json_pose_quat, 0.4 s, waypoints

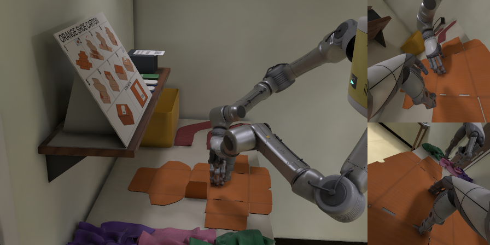R 535 -179 17, 2 3 -100, 14 99 3, 100, tips 9 -7 134, 25 109 135, 6 110 136, -11 109 131. L 546 -19 110, 6 -16 -98, -33 93 -17, 39, tips 13 -13 128, 16 -89 129, 7 -47 80, -10 -44 71. Base. Camera 673 1338 803, 0 -94 -35, -100 -1 1
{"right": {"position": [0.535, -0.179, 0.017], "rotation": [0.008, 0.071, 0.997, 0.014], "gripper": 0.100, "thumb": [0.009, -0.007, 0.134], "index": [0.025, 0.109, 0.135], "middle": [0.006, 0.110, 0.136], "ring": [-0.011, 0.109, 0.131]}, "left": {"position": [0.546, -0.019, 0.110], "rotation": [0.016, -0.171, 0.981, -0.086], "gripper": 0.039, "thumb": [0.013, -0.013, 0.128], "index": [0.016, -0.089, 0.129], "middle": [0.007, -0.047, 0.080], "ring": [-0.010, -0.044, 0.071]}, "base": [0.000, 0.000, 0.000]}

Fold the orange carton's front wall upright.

{"right": {"position": [0.537, -0.179, 0.015], "rotation": [0.007, 0.070, 0.997, 0.011], "gripper": 0.093, "thumb": [0.010, -0.004, 0.135], "index": [0.025, 0.109, 0.136], "middle": [0.006, 0.104, 0.136], "ring": [-0.011, 0.110, 0.131]}, "left": {"position": [0.547, -0.021, 0.109], "rotation": [0.015, -0.171, 0.981, -0.085], "ring": [-0.010, -0.043, 0.071]}, "base": [0.000, 0.000, -0.001]}
